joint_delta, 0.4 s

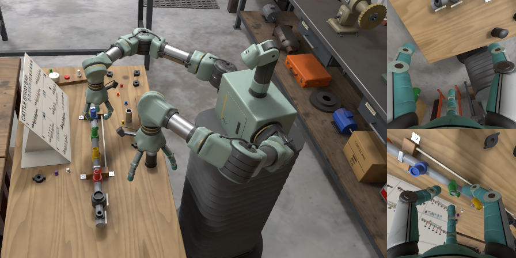R joints 100 46 -95 86 -121 113 100, 548 -305 1042, -1 0 -100, 13 99 0, 48, tips 0 -32 146, 28 16 146, -28 16 146. L joints 127 27 -105 91 -95 114 -67, 481 127 1213, 0 0 -100, 0 -100 0, 142, tips 0 82 147, 71 -41 147, -71 -41 147. Torso joints 398. Base. Camera 768 856 2154, -36 -61 -70, -91 39 13

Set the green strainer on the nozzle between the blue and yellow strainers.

R475463507452495476514499t500500500i500500500m500500500 L501501501502500500501500 B500500500
